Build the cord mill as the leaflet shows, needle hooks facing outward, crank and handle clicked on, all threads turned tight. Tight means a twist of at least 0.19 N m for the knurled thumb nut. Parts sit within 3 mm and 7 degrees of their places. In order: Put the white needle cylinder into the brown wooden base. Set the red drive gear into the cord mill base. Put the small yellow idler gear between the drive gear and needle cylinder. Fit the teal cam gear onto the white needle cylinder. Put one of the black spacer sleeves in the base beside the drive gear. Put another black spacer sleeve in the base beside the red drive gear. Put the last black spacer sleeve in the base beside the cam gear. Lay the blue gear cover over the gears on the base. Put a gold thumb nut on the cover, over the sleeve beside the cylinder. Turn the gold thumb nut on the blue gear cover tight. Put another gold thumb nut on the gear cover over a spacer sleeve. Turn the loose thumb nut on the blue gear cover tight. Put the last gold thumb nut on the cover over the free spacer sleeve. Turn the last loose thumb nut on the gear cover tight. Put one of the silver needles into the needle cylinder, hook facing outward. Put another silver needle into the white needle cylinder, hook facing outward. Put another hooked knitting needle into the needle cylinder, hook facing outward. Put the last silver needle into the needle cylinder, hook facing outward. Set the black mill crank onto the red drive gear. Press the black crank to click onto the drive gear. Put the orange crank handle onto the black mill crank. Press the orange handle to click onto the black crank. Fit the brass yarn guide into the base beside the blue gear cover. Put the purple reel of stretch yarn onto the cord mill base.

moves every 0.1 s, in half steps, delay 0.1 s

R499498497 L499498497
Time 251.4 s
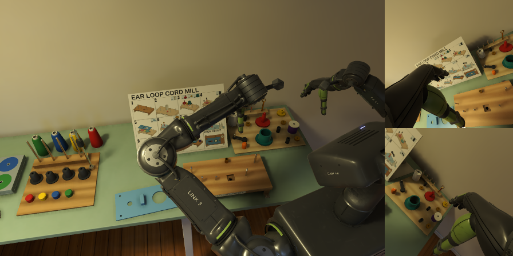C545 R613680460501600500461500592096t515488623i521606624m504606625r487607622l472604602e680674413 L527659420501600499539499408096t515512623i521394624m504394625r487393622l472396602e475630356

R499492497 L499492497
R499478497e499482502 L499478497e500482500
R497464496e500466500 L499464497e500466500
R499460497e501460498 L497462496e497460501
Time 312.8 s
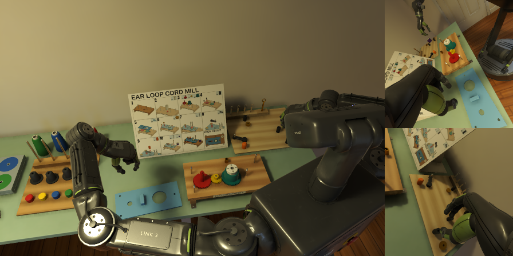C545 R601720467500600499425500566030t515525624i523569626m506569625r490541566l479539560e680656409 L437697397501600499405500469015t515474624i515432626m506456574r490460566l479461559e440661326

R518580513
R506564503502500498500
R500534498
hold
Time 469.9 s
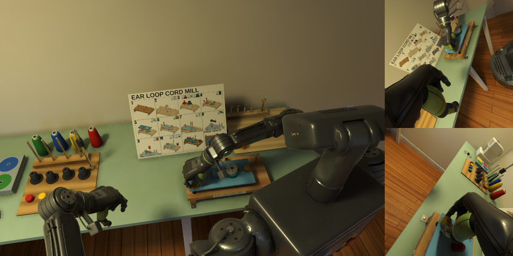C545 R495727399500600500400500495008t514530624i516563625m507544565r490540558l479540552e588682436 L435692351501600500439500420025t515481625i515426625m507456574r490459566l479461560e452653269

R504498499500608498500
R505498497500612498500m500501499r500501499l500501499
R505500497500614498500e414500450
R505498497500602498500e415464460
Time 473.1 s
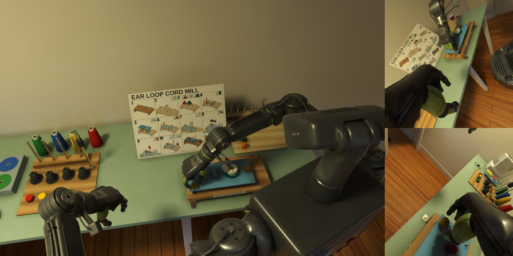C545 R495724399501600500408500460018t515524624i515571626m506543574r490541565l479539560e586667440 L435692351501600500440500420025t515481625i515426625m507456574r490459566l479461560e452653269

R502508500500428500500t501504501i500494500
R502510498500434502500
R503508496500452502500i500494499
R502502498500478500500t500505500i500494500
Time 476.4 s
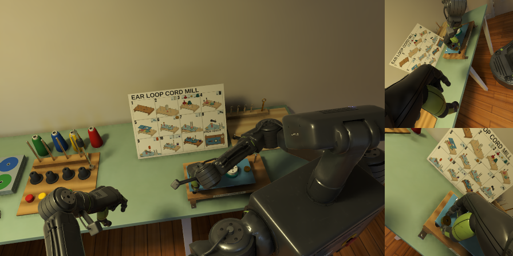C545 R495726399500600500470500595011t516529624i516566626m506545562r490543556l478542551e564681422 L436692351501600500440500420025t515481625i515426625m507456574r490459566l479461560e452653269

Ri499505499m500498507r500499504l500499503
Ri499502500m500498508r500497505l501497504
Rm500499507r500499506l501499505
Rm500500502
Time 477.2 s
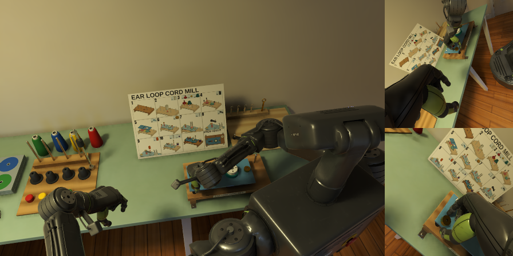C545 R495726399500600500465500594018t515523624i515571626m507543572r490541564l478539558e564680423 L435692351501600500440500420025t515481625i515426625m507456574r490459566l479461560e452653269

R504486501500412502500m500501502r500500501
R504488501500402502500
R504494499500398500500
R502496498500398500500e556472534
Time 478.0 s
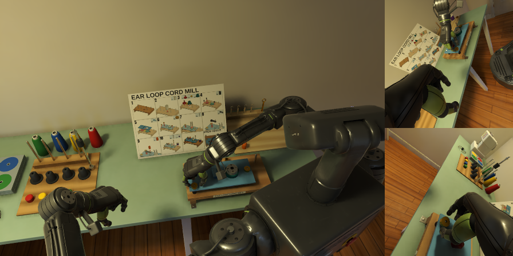C545 R496724399501600500401501489019t515523624i515570626m507544574r490540566l478539559e586668439 L436692351501600500440500420025t515481625i515426625m507456574r490460566l479461560e452653269

R502498500498428500500
R500498500498424500500
R502498498500422500500e462522481
R502498498500412502500
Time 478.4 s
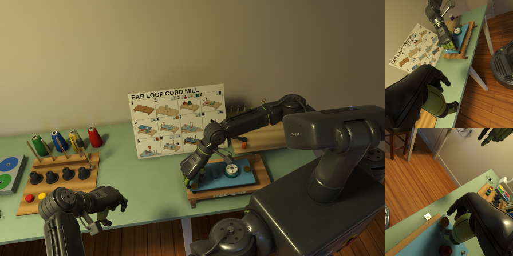C545 R495724399501600500421501438019t515523624i515570626m507544574r490540566l478539559e584669439 L436692351501600500440500420025t515481625i515426625m507456574r490459566l479461560e452653269

R502498498500402502500e427514459
R502504498500398500500
R502508498500400500500t500505500i500494500
R502510498500414500500
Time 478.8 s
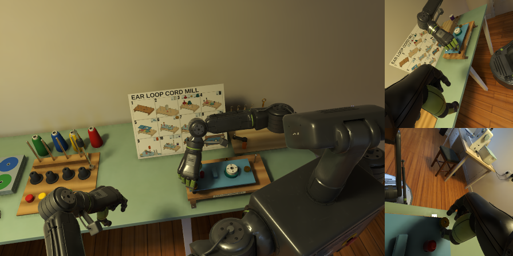C545 R495724399501600500479500402019t515523624i515570626m507544574r490540566l478539559e570672431 L435692351501600500440500420025t515481625i515426625m507456574r490459566l479461560e452653269

R502510498502434502500t500505500i500494500
R504506501502462500500t500499500i501494500
Rt500499500i501494500
Ri501494500
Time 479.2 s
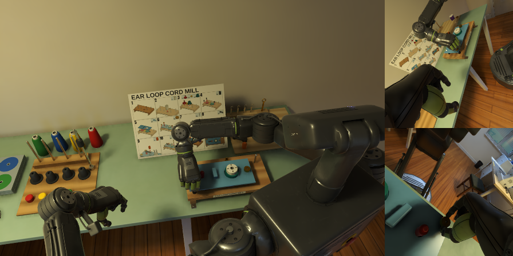C545 R495727399501600499527499404012t515527625i515564626m507544575r490540566l478539559e558672420 L435692351501600500440500420025t515481625i515426625m507456574r490459566l479461560e452653269

R504498501t500506499i500495498m500500499
Rt501512497i502489496m500500497r500500498l501500498
R502498502500504500500t502518495i503484493r500500497
R502498500500526500500t502517495i503483493m500500497l501500497e520500519
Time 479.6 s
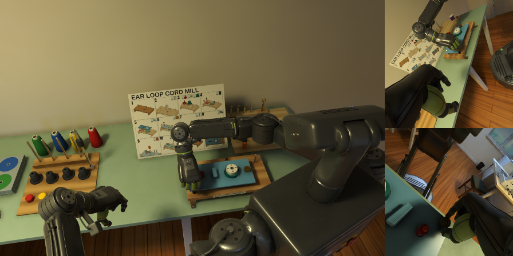C545 R495727399501600500528500404010t515527624i515561626m507544574r490540565l478539559e557672420 L436692351501600500440500420025t515481625i515426625m507456574r490459566l479461560e452653269

R504498501500552502500t502517495i503482493m500500497r500500497
R504498501502578502500i502483494m500500497r500500497l500500498e569506558
R504496503500596500500m500500497l500500498
R504496503500602500500m500500497r500500497l500500498
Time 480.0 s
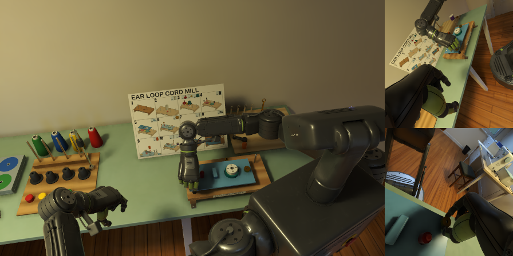C545 R495727399501600501494501400009t514529624i516561625m507544570r491540561l479540556e567672428 L435692351501600500440500420025t515481625i515426625m507456574r490459566l479461560e452653269

R504496501500600502500e571482544
R504496501500590502500t503515496m500500497r499501497l500501498e556456536
R504496501498580502500
R504496499498574502500m500500497l500501498e524480514
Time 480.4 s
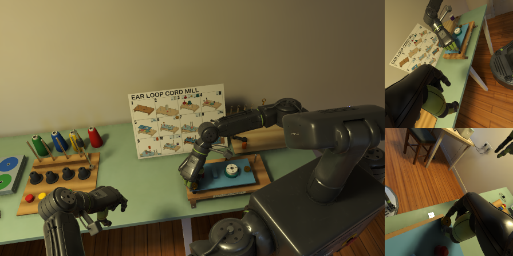C545 R495727399501600500430501429009t514529624i515562626m507544567r490540559l479540554e582668438 L435692351501600500440500420025t515481625i515426625m507456574r490459566l479461560e452652269

R506498499500572500500e523514507
R506498499500572500500m500501498r500501499l500501499e516550498
R506498499500574500500e506576487
R506496499500570500500e493570479
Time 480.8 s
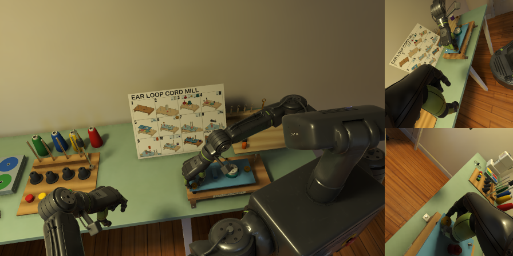C545 R495727399501600499403500474009t514530624i515562626m507544564r490541557l478541552e587670439 L435692351501600500440500420025t515481625i515426625m507456574r490459566l479461560e452653269

R504496499500560500500t504514496r500501499
R504496499502536500500
R506496499502514500500
hold
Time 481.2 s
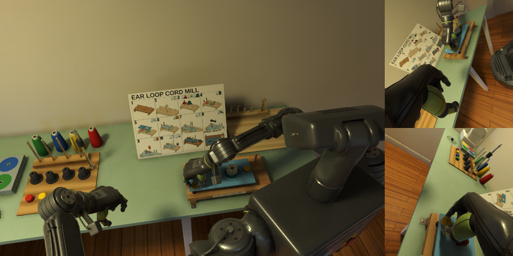C545 R495727399500600499401500515009t514530624i515563626m507545563r490542556l478542551e585680436 L435692351501600500440500420025t515481625i515426625m507456574r490460566l479461560e452653269

hold
R506496499500512500500t504517495i504476491
R506498499500524500500t506528489i507467484
R506498499500536500500t505529488i507465483
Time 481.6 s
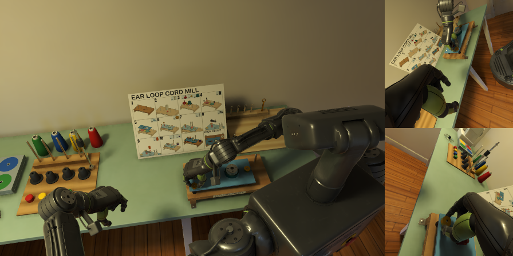C545 R495727399500600500402500519009t514530624i515563626m507545563r490542556l478542551e585681436 L435692351501600500440500420025t515481625i515426625m507456574r490459566l479461560e452653269

R506496499500542500500
R506496499500540498500i507466484r500501500
R506498499500532498500t506529488
R506498499500518500500
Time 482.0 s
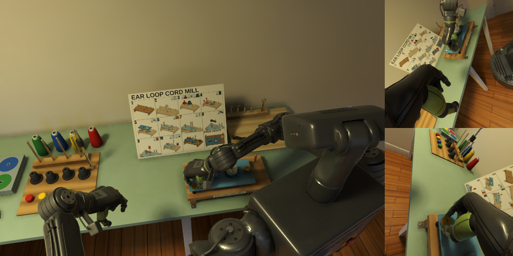C545 R495727399500600499411500545008t513531624i516563626m507545563r490543556l478542551e581684433 L435692351501600500440500420025t515481625i515426625m507456574r490459566l479461560e452653269

hold
hold
R506498499500512498500
R506498499500526498500
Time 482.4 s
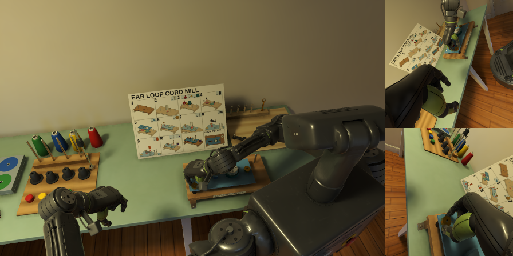C545 R495727399499600499414500551008t513531624i515563626m507545563r490543556l478542551e580684432 L435692351501600500440500420025t515481625i515426625m507456574r490459566l479461560e452653269

R508498499500536498500e470502482
R508498499500540498500e467502479
R508498499500538498500e469504479
R508498499500532500500t508529488e474496484
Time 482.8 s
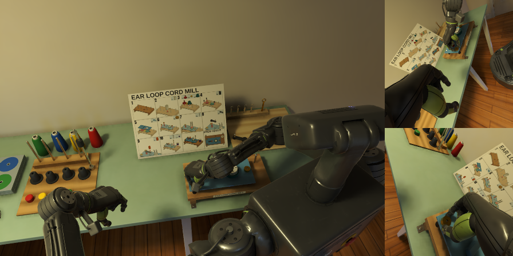C545 R495727399500600500428500569008t513531624i516563626m507545563r490543556l478542551e575685429 L435692351501600500440500420025t515481625i515426625m507456574r490460566l479461560e452653269

Re483492492
R508498499500508498500
hold
hold
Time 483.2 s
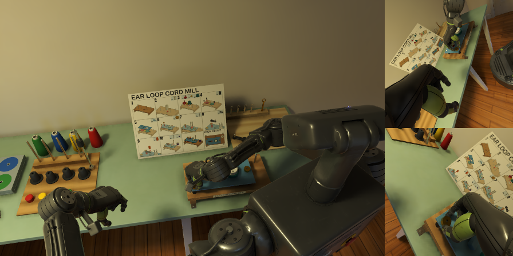C545 R495727399499600500438500579008t513531624i516563626m507545563r490543556l478542551e572685427 L435692351501600500440500420025t515481625i515426625m507456574r490459566l479461560e452653269

R508498499500510498500
R508498499500520498500t509529488i506467484
R508498497500530500500e472486486
R508498497500536500500e468480485
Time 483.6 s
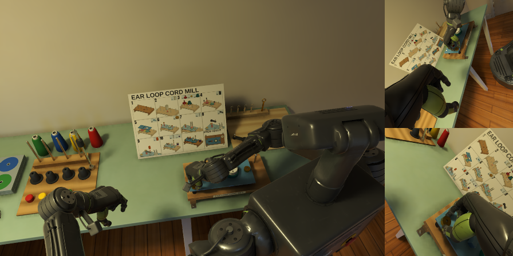C545 R495727399499600500444500583008t513531624i516563626m507545563r490543556l478542551e570685426 L435692351501600500439500420025t515481625i515426625m507456574r490459566l479461560e452653269

R508498497500534498500e470488482
R508498497500528498500t510529488e476492483
R508498497500516498500
Rt511529488
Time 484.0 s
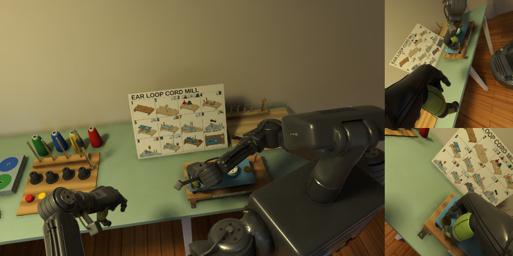C545 R495727400499600500464499593008t512531624i517563626m507545563r490543556l478542551e565682424 L435692351501600500440500420025t515481625i515426625m507456574r490459566l479461560e452653269

Rt512530487
hold
Rt509523492i503474489
Rt503508498i500491497
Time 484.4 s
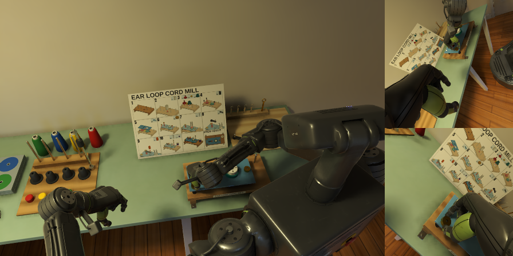C545 R495727400499600500466499594008t512531624i517563626m507545563r490543556l478542551e565682423 L435692351501600500439500420025t515481625i515426625m507456574r490459566l479461560e452652269

Rt499499500i499501500
Rt499497500i499503500
R506498499t500495500i500504500
Rt502492500i499505499m500499505r500498503l501498502
Rt502495501i498505499m500500506r500499503l500499503
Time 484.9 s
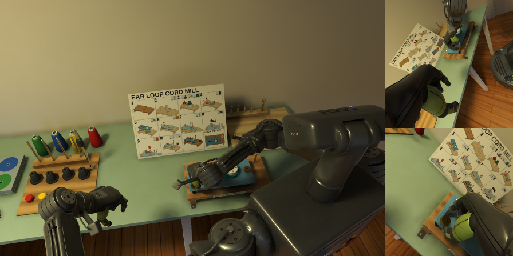C545 R496727399500600500466500594013t512528624i517567626m507545563r490543556l478542551e565682423 L436692351501600500440500420025t515481625i515426625m507456574r490459566l479461560e452652269

Rt502498500i498502499m499500506r500498507l501498506
Rm499500506r500500504
Rr500500504l500500503
Rt501500500i500499500m500499504r500500502l500500502
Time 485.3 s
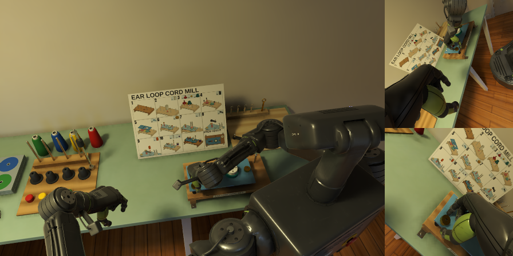C545 R496727399500600500466500594019t514524624i515571625m506545570r490541562l479539557e565682423 L436692351501600500439500420025t515481625i515426625m507456574r490459566l479461560e452653269

Rm500500502r500500502l500500502
hold
R502494500m500500501r500499501
R502482498r500499501e492478503
R504466499e491460509
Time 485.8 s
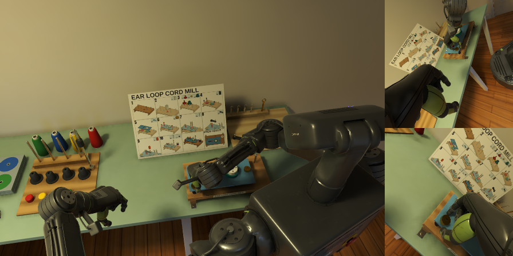C545 R496726399500600500466500594018t515524624i515570625m506544574r490541565l478539559e565682423 L436692351501600500439500420025t515481625i515426625m507456574r490460566l479461560e452653269

R510452503500496500500r500500501e498450516
R521446511500492500500t500496500i499503500r500500501e512438528
R546452529500478500500e547430551
R574464547500462500500e593438572
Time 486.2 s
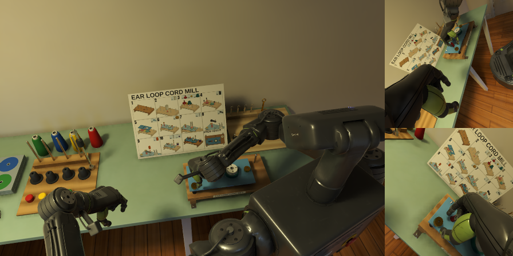C545 R497718400500600500463500593019t515523624i515571625m506543574r490541566l478539559e565671427 L435692351501600500440500420025t515481625i515426625m507456574r490459566l479461560e452653269

R593480555498454500500i500501500e627458574
R597494558498452500500e643484560
R595498556500452500500e657502546
R595498556500452500500
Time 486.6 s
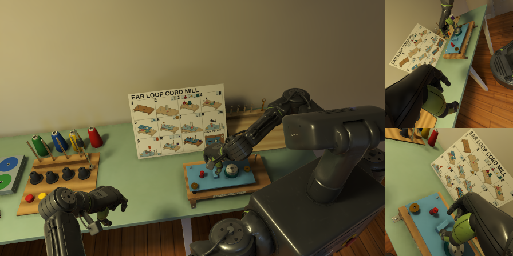C545 R515713412500600500436500577023t515520624i515573625m506544574r490540566l478539559e591662442 L436692351501600500439500420025t515481625i515426625m507456574r490459566l479461560e452653269

R595498558500452500500
R595498558500454500500
R597498558500452498500
R597498560500452498500e645478460
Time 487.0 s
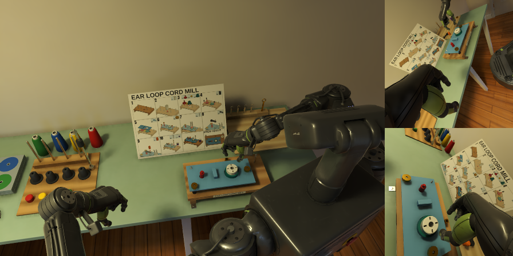C545 R535713423500600499413500550023t515520624i515573625m506544574r490540566l478539559e627662444 L436692351501600500440500420025t515481625i515426625m507456574r490460566l479461560e452653269

R595498560500452500500e626476451
R593498557500454500500
R591498555500454500500
R591500555500454500500
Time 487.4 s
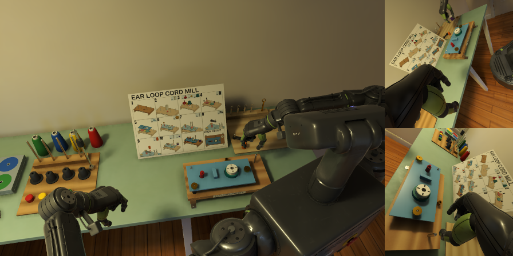C545 R555713436501600499402501517023t515520624i515573625m506544574r490540566l478539559e655657434 L436692351501600500440500420025t515481625i515426625m507456574r490459566l479461560e452653269

R591500555500452500500
R593500555500450500500
R595498556500450500500
R595498556500450500500
